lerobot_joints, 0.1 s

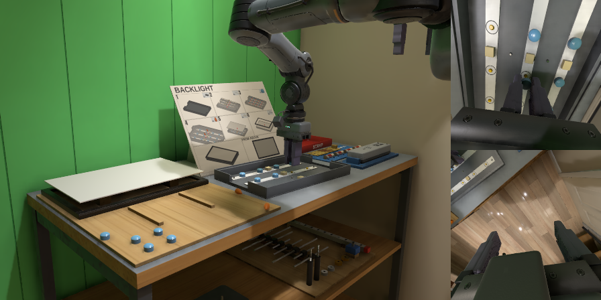R joints 150 20 -114 128 -52 43 -159, 318 -55 369, 0 0 -100, 0 -100 0, 94. L joints 86 30 -108 86 -70 -2 76, 516 181 44, 0 0 -100, 94 35 0, 17. Torso joints 600. Base. Camera -516 736 342, 93 -31 -22, -31 -95 0
{"right_j1.pos": 149.7, "right_j2.pos": 19.6, "right_j3.pos": -113.7, "right_j4.pos": 127.6, "right_j5.pos": -52.4, "right_j6.pos": 43.1, "right_j7.pos": -159.2, "right_grip.pos": 100, "left_j1.pos": 85.6, "left_j2.pos": 29.7, "left_j3.pos": -107.6, "left_j4.pos": 85.7, "left_j5.pos": -69.9, "left_j6.pos": -2.4, "left_j7.pos": 76.4, "left_grip.pos": 18, "t1.pos": 599.8, "forward.pos": 0.0, "left.pos": 0.0, "turn_left.pos": 0.0}

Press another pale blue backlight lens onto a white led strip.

{"right_j1.pos": 149.7, "right_j2.pos": 19.6, "right_j3.pos": -113.7, "right_j4.pos": 127.6, "right_j5.pos": -52.4, "right_j6.pos": 43.1, "right_j7.pos": -159.2, "right_grip.pos": 100, "left_j1.pos": 84.4, "left_j2.pos": 29.5, "left_j3.pos": -108.0, "left_j4.pos": 84.7, "left_j5.pos": -68.8, "left_j6.pos": -3.0, "left_j7.pos": 75.7, "left_grip.pos": 0, "t1.pos": 599.8, "forward.pos": 0.0, "left.pos": -0.1, "turn_left.pos": 0.0}
